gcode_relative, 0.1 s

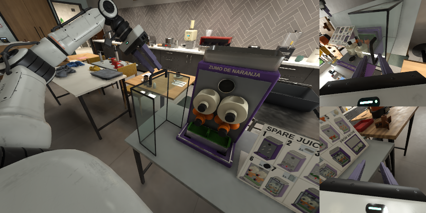R 404 -373 70, 69 -49 -53, -72 -55 -43, 56. L 525 410 460, 44 -45 -78, 0 86 -50, 42. Base. Head 40 36. Camera 137 56 622, 62 52 -59, 64 -77 0

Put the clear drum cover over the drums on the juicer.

T2 G91 G1 X3.9 Y-4.0 Z-6.9 A0.0 B0.1 C-0.1 S40.2
